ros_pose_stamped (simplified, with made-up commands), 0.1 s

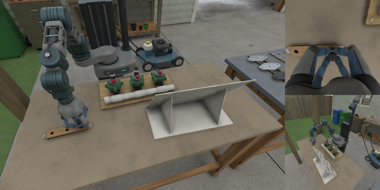R 552 -200 52, 0 0 -100, 74 67 1, 21, tips 0 -20 157, 20 0 157, 0 21 157, -21 0 157. Base. Camera 1021 -12 647, -67 19 -72, 28 96 -1
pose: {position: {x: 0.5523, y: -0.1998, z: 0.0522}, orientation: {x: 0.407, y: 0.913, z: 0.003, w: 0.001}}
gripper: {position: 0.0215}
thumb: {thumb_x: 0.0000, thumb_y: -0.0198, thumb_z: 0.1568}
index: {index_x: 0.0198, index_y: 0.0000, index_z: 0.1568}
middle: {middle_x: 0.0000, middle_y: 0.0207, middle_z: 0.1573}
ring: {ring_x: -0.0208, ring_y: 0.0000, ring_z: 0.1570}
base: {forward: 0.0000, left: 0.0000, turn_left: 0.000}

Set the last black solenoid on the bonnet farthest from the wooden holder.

pose: {position: {x: 0.5523, y: -0.1998, z: 0.0601}, orientation: {x: 0.407, y: 0.913, z: 0.003, w: 0.001}}
gripper: {position: 0.0070}
thumb: {thumb_x: 0.0000, thumb_y: -0.0120, thumb_z: 0.1534}
index: {index_x: 0.0089, index_y: 0.0000, index_z: 0.1514}
middle: {middle_x: 0.0000, middle_y: 0.0078, middle_z: 0.1510}
ring: {ring_x: -0.0084, ring_y: 0.0000, ring_z: 0.1510}
